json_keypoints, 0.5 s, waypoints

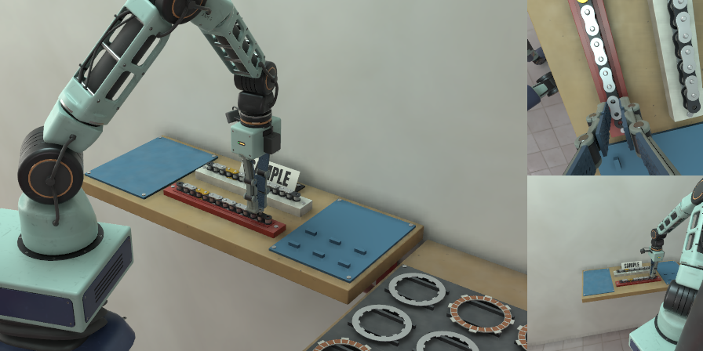R 395 -258 940, 0 0 -100, 92 -38 0, 15. Base. Camera -1154 -693 1846, 85 23 -47, 26 -97 0
{"arm": {"points": [394.7, -257.4, 1060.3, 378.7, -250.8, 940.2, 411.5, -264.3, 940.4]}, "base": [0.0, 0.0, 0.000]}

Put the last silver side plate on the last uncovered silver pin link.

{"arm": {"points": [394.3, -258.3, 1052.9, 371.4, -248.7, 932.8, 418.1, -268.0, 933.0]}, "base": [0.0, 0.1, 0.000]}
